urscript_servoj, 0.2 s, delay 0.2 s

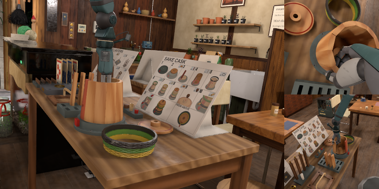R joints -34 62 95 24 135, 489 305 156, 11 59 -80, -15 -79 -60, 7, tips 18 52 119, 23 72 99, 5 75 104. Torso joints 890. Base. Camera 360 -691 323, 26 94 -20, 96 -25 9
servoj([-0.5932, 1.0766, 1.6544, 0.4125, 2.3510])
rq_move(237)
set_thumb([0.018, 0.052, 0.119])
set_index([0.023, 0.072, 0.099])
set_middle([0.005, 0.075, 0.104])
set_torso([0.890])
set_base([0.000, 0.000, 0.0000])

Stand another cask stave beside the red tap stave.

servoj([-0.5935, 1.0773, 1.6539, 0.4115, 2.3512])
rq_move(217)
set_thumb([0.016, 0.045, 0.123])
set_index([0.023, 0.073, 0.099])
set_middle([0.005, 0.076, 0.104])
